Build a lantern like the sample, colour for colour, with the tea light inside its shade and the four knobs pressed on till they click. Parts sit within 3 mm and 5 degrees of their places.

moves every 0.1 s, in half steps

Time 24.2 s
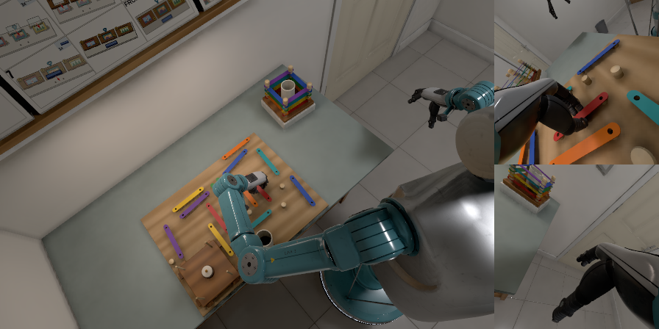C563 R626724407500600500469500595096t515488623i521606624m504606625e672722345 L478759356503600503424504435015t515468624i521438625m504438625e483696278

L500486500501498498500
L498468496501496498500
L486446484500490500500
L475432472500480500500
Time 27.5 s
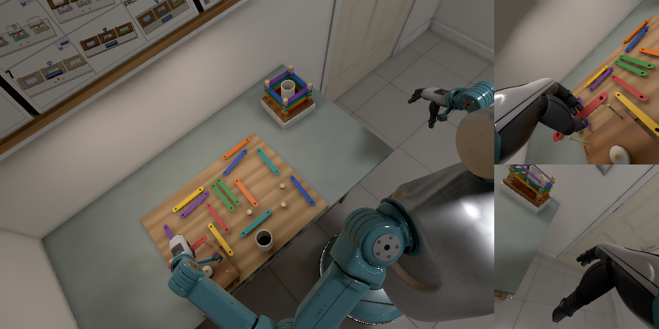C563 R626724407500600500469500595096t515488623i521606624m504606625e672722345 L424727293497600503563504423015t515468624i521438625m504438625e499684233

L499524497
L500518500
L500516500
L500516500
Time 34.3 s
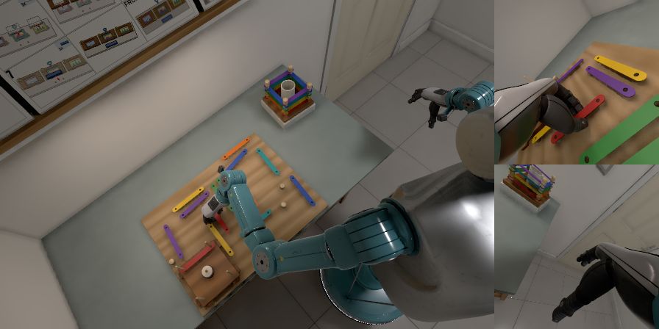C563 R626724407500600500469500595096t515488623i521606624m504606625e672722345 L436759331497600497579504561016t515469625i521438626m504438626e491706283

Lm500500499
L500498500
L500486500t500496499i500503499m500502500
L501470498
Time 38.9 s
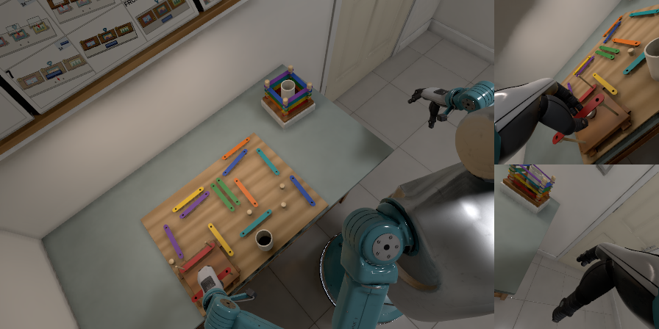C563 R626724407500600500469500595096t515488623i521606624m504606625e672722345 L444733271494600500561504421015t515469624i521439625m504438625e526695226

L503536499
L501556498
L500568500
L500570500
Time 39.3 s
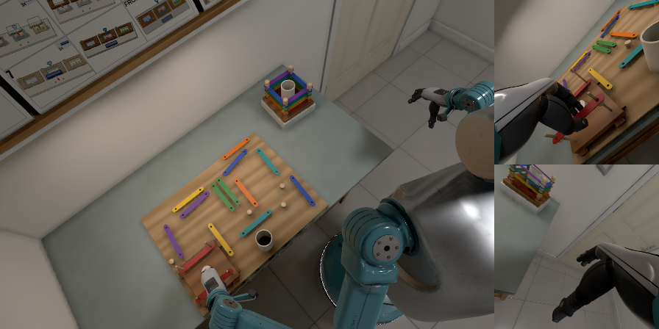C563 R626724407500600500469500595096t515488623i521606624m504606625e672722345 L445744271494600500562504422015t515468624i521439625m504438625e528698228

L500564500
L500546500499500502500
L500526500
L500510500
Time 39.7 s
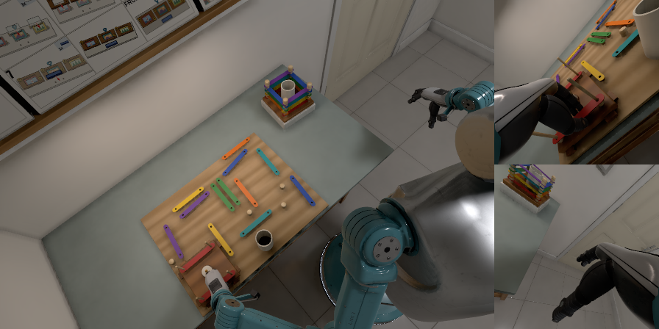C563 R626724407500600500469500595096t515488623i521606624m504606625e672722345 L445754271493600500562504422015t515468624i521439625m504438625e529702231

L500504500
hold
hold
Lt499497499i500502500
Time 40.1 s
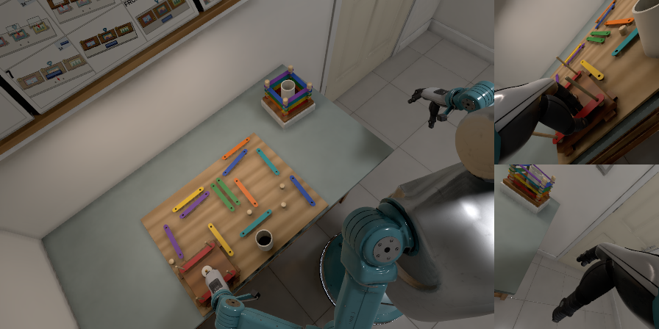C563 R626724407500600500469500595096t515488623i521606624m504606625e672722345 L445755271493600500562504422015t515468624i521439625m504438625e529702231

L500498500t500499500i500501500m500501500
L500486500t500501500i500499500m500499500
L500468500t500501500m500498500
L501444503501502498500t500502500i500498500m500498500
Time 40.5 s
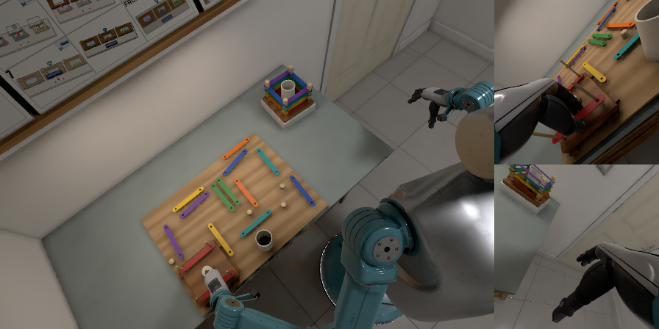C563 R626724407500600500469500595096t515488623i521606624m504606625e672722345 L445750271493600500562504421018t515470624i521437625m504437626e529701230

L503424509501506498500t500503500i500497500m500497500
L506412523499514497500t500506500i500494500m500494500
L511412538499522497500i500494500m500494500
L515428550499528497500
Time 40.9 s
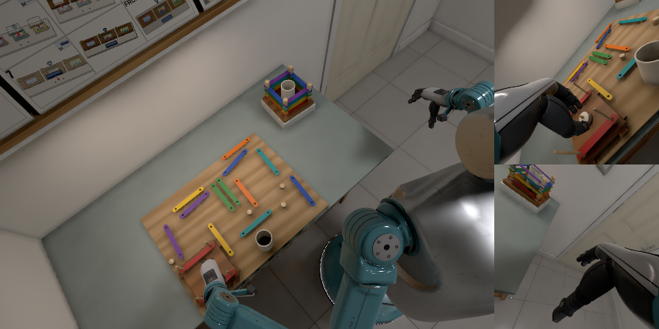C563 R626724407500600500469500595096t515488623i521606624m504606625e672722345 L447732277495600500552503414029t515475624i521431625m504431626e524694226

L518448557499534497500
L516466560501536498500i500499500
L516480560501536498500
L518492561499536497500
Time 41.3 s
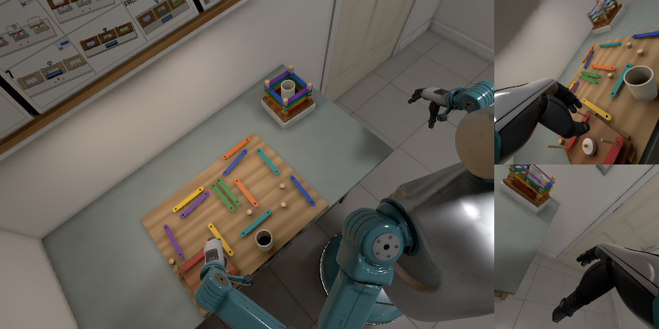C563 R626724407500600500469500595096t515488623i521606624m504606625e672722345 L450725290496600501527502404031t515476624i521430625m504430626e515690227

L519500562499536497500t501501500
L518506561501536498500
L519512560501536498500
L519516560500536500500
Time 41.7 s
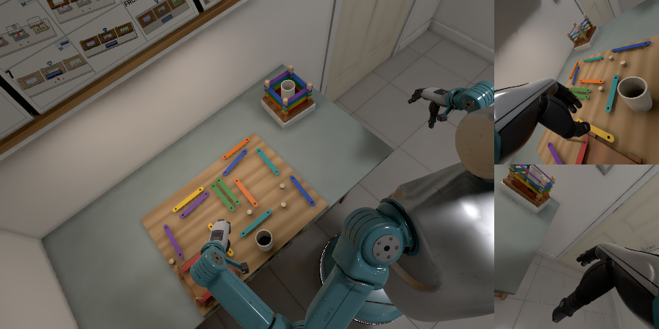C563 R626724407500600500469500595096t515488623i521606624m504606625e672722345 L455727303498600502500502400032t515477624i521430625m504430626e506690231

L518518561501536498500
L518522561499536497500
L518524561499536497500
L519526560500536500500
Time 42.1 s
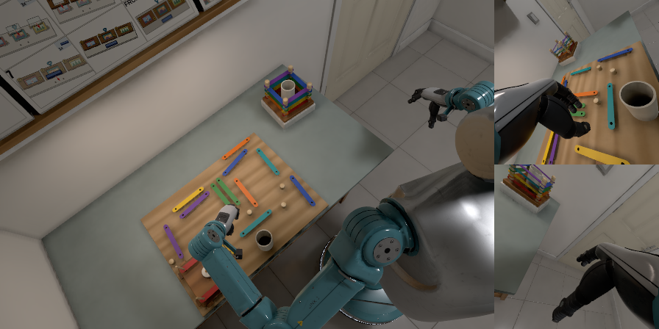C563 R626724407500600500469500595096t515488623i521606624m504606625e672722345 L459732317500600502473501404032t515477624i521430625m504430626e496689239

L519528560501536498500
L518532561501536498500
L518534561501536498500
L519536562501536498500
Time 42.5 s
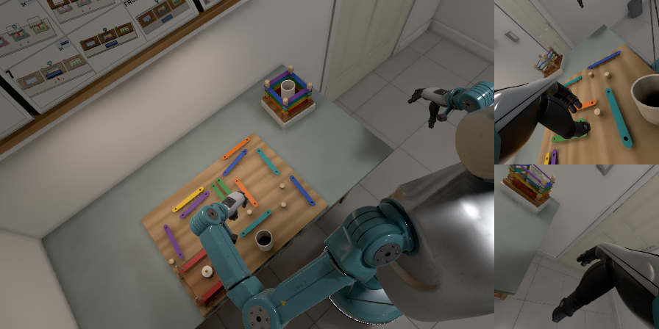C563 R626724407500600500469500595096t515488623i521606624m504606625e672722345 L463739330501600501448502415032t515477624i521430625m504430626e487688250

L519538562503536499500
L519540560502536501500
L518542557500534500500
L515542550501530498500
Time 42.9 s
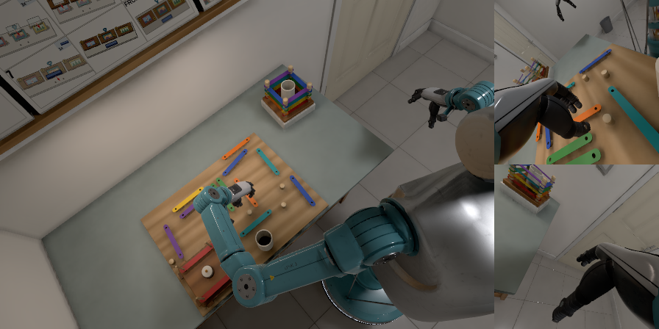C563 R626724407500600500469500595096t515488623i521606624m504606625e672722345 L466748342502600501427503431032t515477624i521430625m504430626e480689266

L514538545501526498500
L510530533500518500500
L507522519502510501500
L505512508
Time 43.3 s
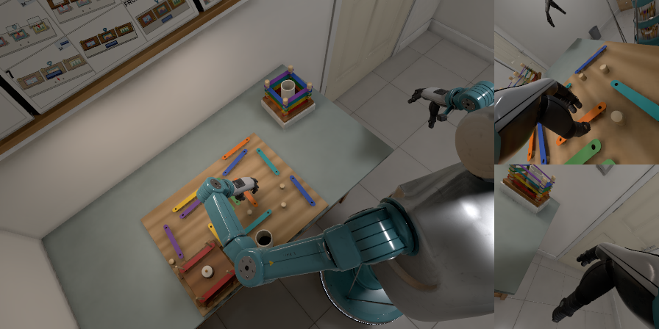C563 R626724407500600500469500595096t515488623i521606624m504606625e672722345 L468754348503600502420504440032t515477624i521430625m504430626e481694277

L501504503500502500500
hold
hold
hold
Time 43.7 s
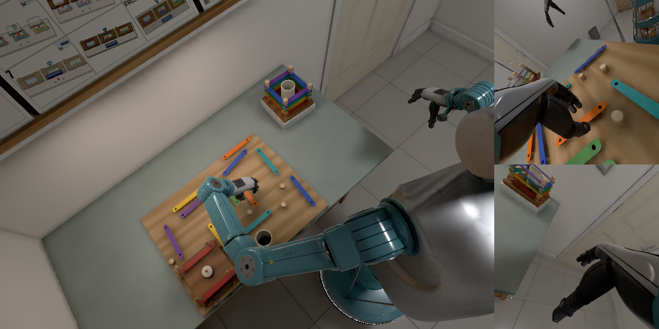C563 R626724407500600500469500595096t515488623i521606624m504606625e672722345 L468754349503600502419503441032t515477624i521430625m504430626e481694278

L491514511t500497500i500503500m500503500
L481530521503500499500m500502499
L488528518t500496499m500502499
L496516507t500499500m500501500
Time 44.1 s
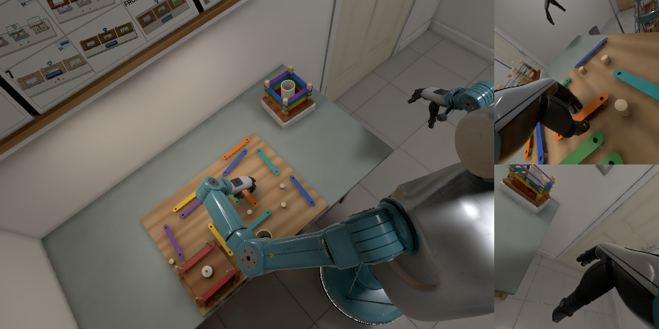C563 R626724407500600500469500595096t515488623i521606624m504606625e672722345 L466759352504600503419505441026t516473624i521433625m504432625e482696283

L500506500t500497499i500502499m500502500
Lt499500500i500501500m500501500
Lt500498500i500502500
Li500502500
Lt500500501i500502500m500502500
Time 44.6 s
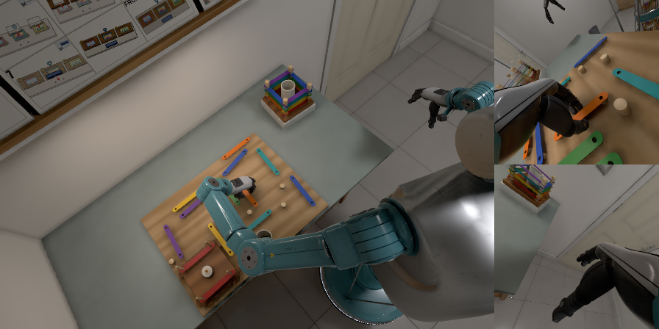C563 R626724407500600500469500595096t515488623i521606624m504606625e672722345 L466759352503600503419504441022t515471624i521435625m504434625e482697283

Lt500497500i500504500m500504500
Lt500496500i500504500m500504500
Lt500495500i500504500m500504500
Li500501500m500504500
Lt500498499i500502499m501500500
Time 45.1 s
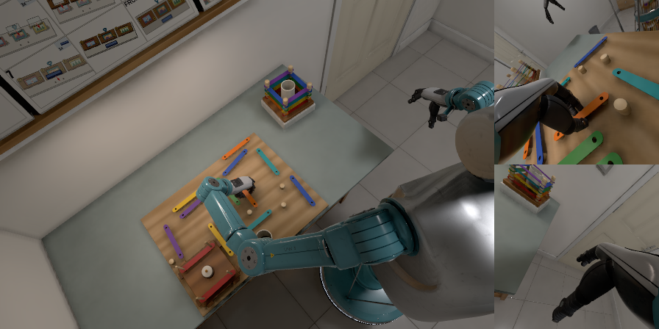C563 R626724407500600500469500595096t515488623i521606624m504606625e672722345 L466759352503600503419504441016t515469625i521438626m504438625e482697283

Lm500499500
Lt500495498i500504499m500502499
Lt500495499
hold
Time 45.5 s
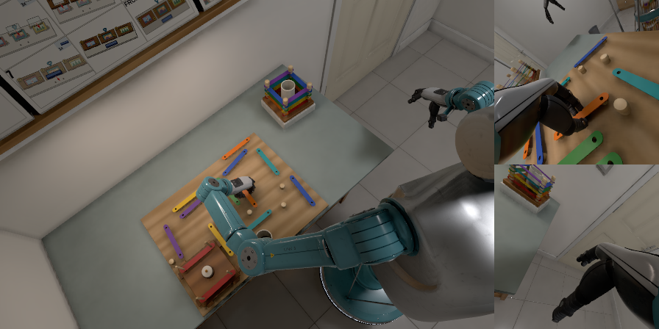C563 R626724407500600500469500595096t515488623i521606624m504606625e672722345 L466759352503600503419504441015t515469624i521439625m504438625e482697283

hold
L500486500
L501468498
L499444494
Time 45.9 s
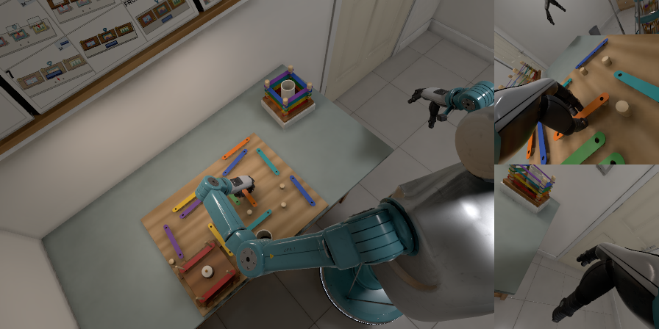C563 R626724407500600500469500595096t515488623i521606624m504606625e672722345 L466756352503600503419504441015t515469624i521439625m504438625e481695282

L495430485
L484434454498500499500
L474448422
L469456408500498500500
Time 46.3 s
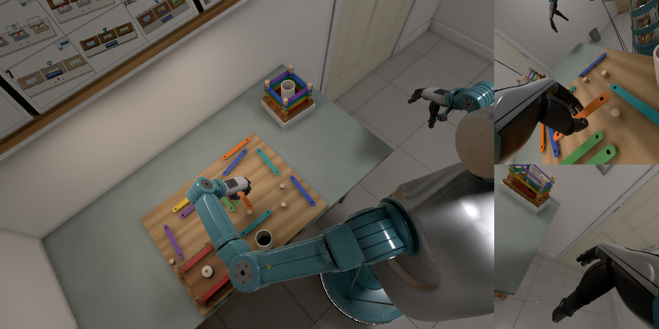C563 R626724407500600500469500595096t515488623i521606624m504606625e672722345 L463742342503600502419504441015t515469624i521439625m504438625e478688271

L470460407
L470462407498498499500
L469464404
L469468401498498499500
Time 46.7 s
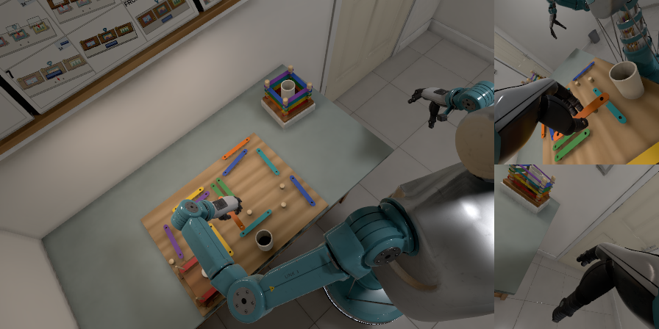C563 R626724407500600500469500595096t515488623i521606624m504606625e672722345 L456734322503600503420504440015t515469624i521439625m504438625e479681257

L467470400
L467472400498498499500
L469476404
L473482413497498501500e511484472
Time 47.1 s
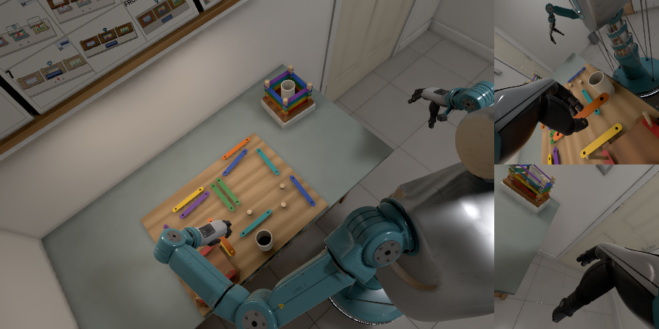C563 R626724407500600500469500595096t515488623i521606624m504606625e672722345 L449727301503600503421504439015t515469624i521439625m504439625e484680248

L477488425e505472474
L484498447e501478484
L489506469498498499500
L494504487
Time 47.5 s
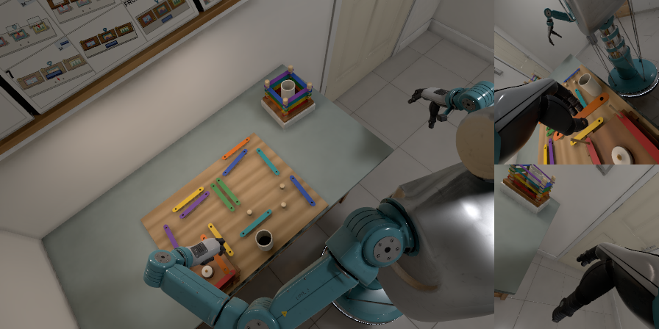C563 R626724407500600500469500595096t515488623i521606624m504606625e672722345 L445726289503600503422504438015t515469624i521439625m504439625e484676245

hold
hold
hold
hold
L500514500500498500500
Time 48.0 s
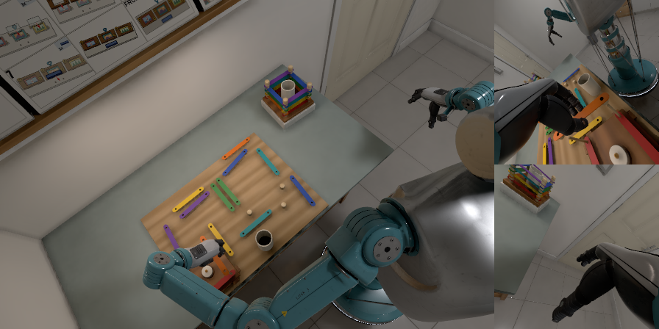C563 R626724407500600500469500595096t515488623i521606624m504606625e672722345 L445726288503600502422504437015t515469624i521439625m504439625e484676245

L500526500500496500500
L498524499
L498516499
L500516500
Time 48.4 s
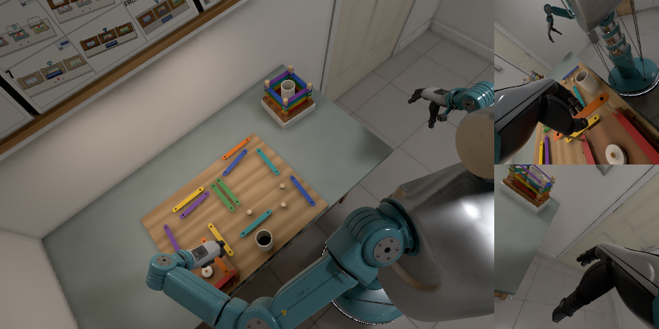C563 R626724407500600500469500595096t515488623i521606624m504606625e672722345 L445731288503600502423504436015t515469624i521439625m504439625e485678245

L500516500
L500510500
L500504500
hold
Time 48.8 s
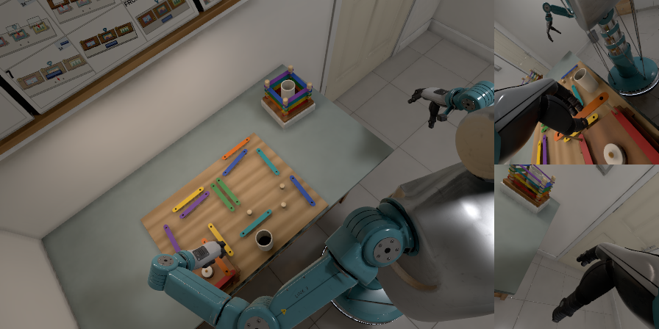C563 R626724407500600500469500595096t515488623i521606624m504606625e672722345 L445733288503600502423504436015t515469624i521439625m504439625e485678245

hold
L500512500500498500500t501495499m500501500
L501528498
L501546498
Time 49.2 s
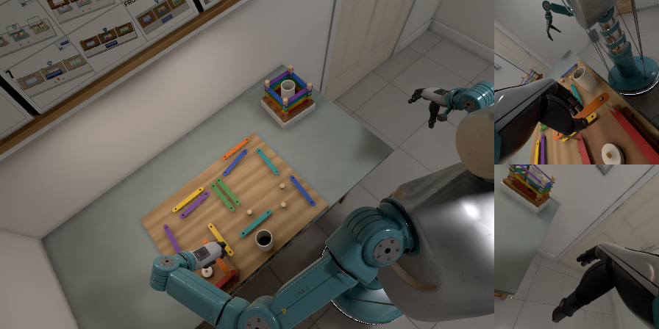C563 R626724407500600500469500595096t515488623i521606624m504606625e672722345 L445736288503600502424504435015t515469624i521439625m504438625e485679246

L500558500
L500560500
L500554500
L500540500
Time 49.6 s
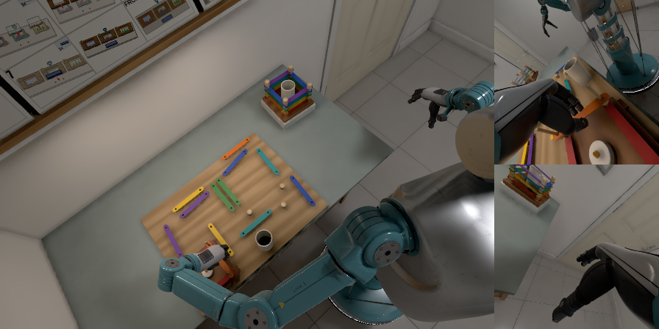C563 R626724407500600500469500595096t515488623i521606624m504606625e672722345 L445748288503600502424504435015t515469624i521439625m504438625e485683249

L500524500
L500510500
hold
hold
L500500500t501497500i500502500
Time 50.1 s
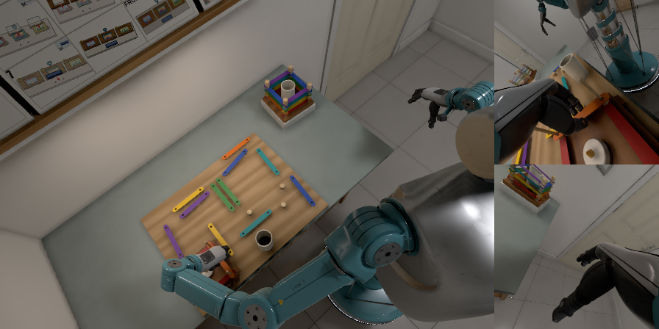C563 R626724407500600500469500595096t515488623i521606624m504606625e672722345 L445751288503600502424504435015t515469624i521439625m504438625e485685251

Lt500499500i500501500m500501500
L501486503t500501500i500499500m500499500
L502470508500496500500m500498500e500484486
L505464537500486500500t500502500i500498500m500497500
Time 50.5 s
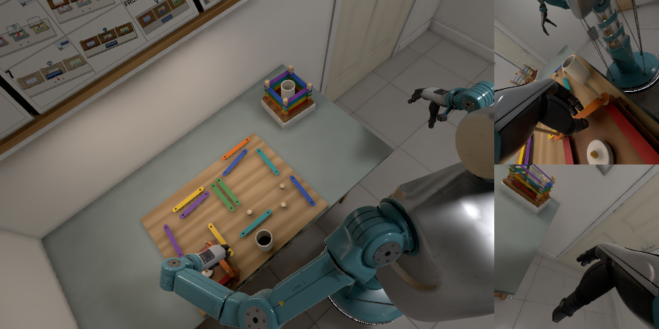C563 R626724407500600500469500595096t515488623i521606624m504606625e672722345 L445748289503600502425504434018t515470625i521438625m504437626e485683249

L507466566500476500500t500502500i500497500m500497500
L510476588500468500500i500496500m500497500
L512486596500462500500
L514494600502462501500
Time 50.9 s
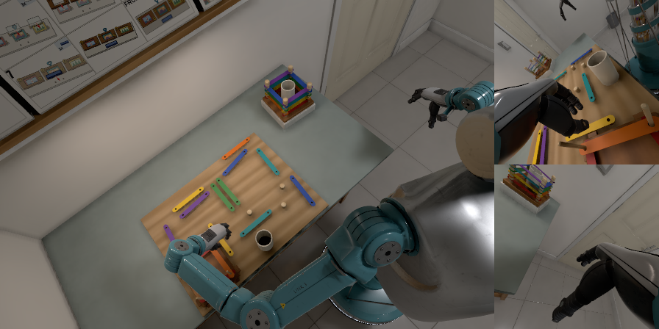C563 R626724407500600500469500595096t515488623i521606624m504606625e672722345 L447743306502600502441503419023t515472625i521435625m504434626e486685249

L513496601502462501500e499512513
L513500601503462499500e494508517
L511502600503462499500
L511504600502460501500
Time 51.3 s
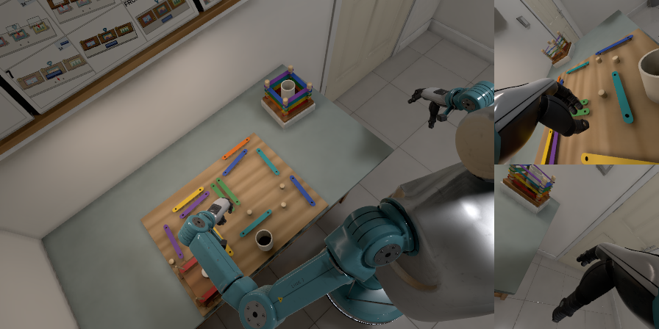C563 R626724407500600500469500595096t515488623i521606624m504606625e672722345 L450743328502600503466503406024t515472625i521434625m504433626e485687253

L512506603502460501500
L512506603502462501500
L512508603502462501500
L513510601502462501500
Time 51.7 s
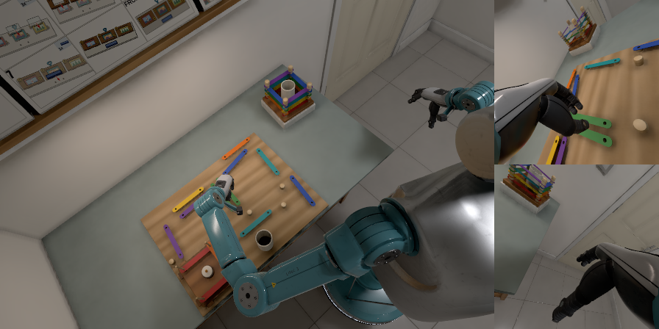C563 R626724407500600500469500595096t515488623i521606624m504606625e672722345 L453744350501600502495502400024t515472625i521434625m504433626e481688262

L511510600502462501500
L511512600502462501500
L512512603502462501500
L512514603502462501500
